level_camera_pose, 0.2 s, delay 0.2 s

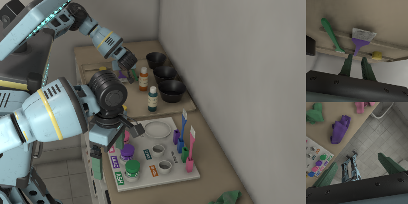R -77 753 807, 0 100 0, -37 0 -93, 110. L -112 1132 1878, -19 63 76, -97 0 -24, 25. Base. Camera 1194, 3 58 81, 100 -4 0
R481688452500600500463500407110 L472783720481563576403500476025 B500500500

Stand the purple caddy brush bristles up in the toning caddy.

L472784719481563576403501475025
